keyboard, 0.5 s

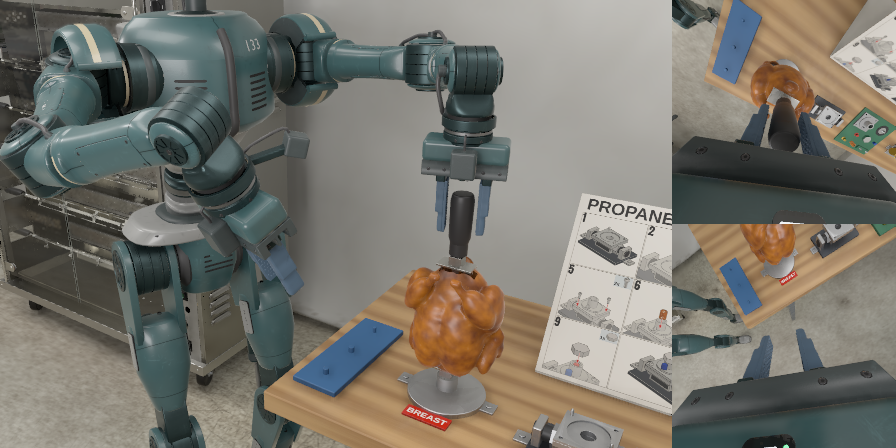R -59 338 672, 37 88 29, 62 0 -79, 34. L 176 344 846, 1 100 1, 96 -1 -28, 42. Base. Camera 1468, 0 38 93, 100 -1 0

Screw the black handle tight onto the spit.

L> e2 x41
